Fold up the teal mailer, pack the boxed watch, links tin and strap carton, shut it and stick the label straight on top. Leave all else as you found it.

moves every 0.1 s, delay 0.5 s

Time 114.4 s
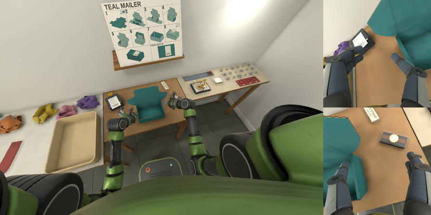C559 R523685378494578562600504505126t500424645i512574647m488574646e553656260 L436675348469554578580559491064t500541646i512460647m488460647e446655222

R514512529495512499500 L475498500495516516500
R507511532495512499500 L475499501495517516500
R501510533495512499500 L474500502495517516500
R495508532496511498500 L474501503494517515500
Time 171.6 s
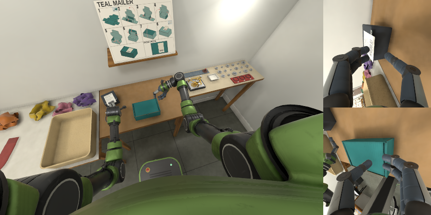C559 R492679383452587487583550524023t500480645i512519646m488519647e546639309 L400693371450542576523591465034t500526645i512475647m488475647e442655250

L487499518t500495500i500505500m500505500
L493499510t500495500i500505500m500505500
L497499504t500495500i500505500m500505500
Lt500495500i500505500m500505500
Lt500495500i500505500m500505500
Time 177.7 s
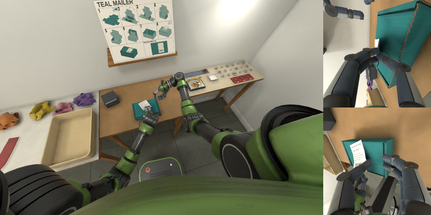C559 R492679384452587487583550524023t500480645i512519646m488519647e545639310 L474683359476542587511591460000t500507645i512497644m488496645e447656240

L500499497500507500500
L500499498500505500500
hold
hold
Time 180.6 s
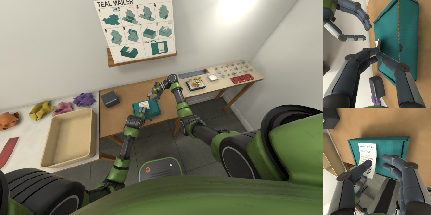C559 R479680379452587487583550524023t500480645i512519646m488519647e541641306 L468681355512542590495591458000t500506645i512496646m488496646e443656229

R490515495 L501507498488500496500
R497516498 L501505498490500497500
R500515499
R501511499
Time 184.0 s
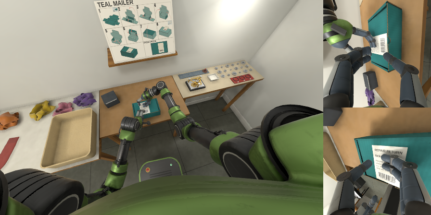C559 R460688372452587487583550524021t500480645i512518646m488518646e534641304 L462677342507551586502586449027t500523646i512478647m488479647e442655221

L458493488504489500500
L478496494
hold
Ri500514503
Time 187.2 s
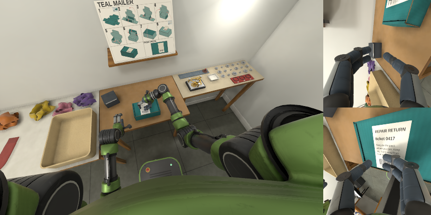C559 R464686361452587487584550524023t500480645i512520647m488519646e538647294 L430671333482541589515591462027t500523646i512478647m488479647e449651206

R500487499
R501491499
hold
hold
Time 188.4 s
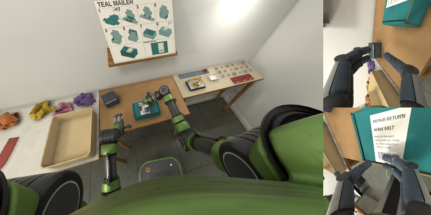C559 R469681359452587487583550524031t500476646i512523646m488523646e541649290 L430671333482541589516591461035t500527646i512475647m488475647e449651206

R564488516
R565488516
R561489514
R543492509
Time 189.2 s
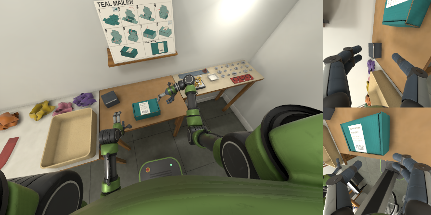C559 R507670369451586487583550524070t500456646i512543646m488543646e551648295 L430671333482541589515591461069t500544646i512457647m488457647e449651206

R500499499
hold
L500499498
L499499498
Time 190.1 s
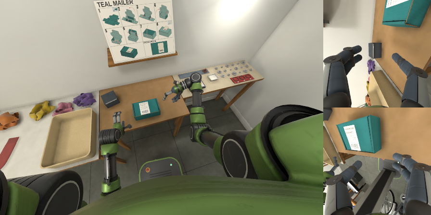C559 R515668371452587487583550524070t500456646i512543646m488543646e554647298 L429671332482541589515591461069t500544646i512457647m488457647e449651206

hold
hold
hold
hold
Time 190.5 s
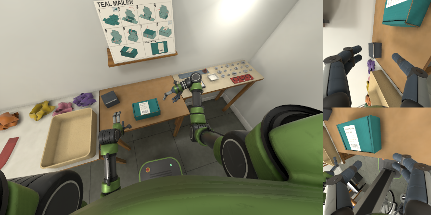C559 R515668371452587487583550524070t500456646i512543646m488543646e554647298 L429671332482541589515591461069t500544646i512457647m488457647e449651206

hold
hold
hold
hold
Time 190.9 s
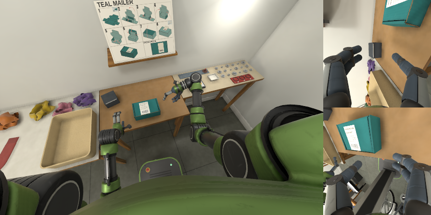C559 R515668371452587487583550524070t500456646i512543646m488543646e554647298 L429671332482541589515591461069t500544646i512457647m488457647e449651206

hold
hold
hold
hold
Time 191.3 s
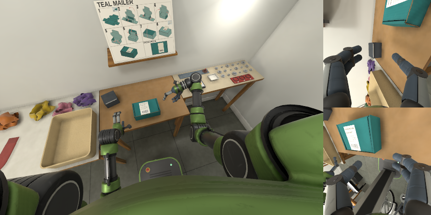C559 R515668371452587487583550524070t500456646i512543646m488543646e554647298 L429671332482541589515591461069t500544646i512457647m488457647e449651206

done
